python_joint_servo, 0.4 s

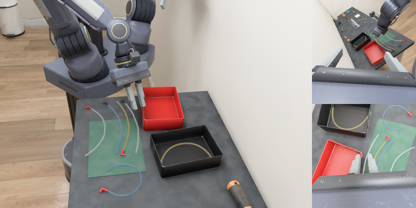R joints 38 6 42 127 114 -37 72, 426 -279 100, 47 -18 -86, -39 -92 -2, 18. L joints -30 -11 -4 117 33 38 90, 365 15 330, 40 -79 -47, -89 -21 -41, 110. Torso joints 478. Camera 855 -821 651, -44 65 -62, 81 58 4
right.servo_j([0.667, 0.109, 0.734, 2.217, 1.982, -0.641, 1.261])
right.gripper.move(0.018)
left.servo_j([-0.525, -0.186, -0.075, 2.039, 0.582, 0.662, 1.571])
left.gripper.move(0.110)
torso.move(0.478)

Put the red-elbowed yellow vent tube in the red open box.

right.servo_j([0.548, 0.230, 0.689, 2.351, 1.696, -0.818, 1.868])
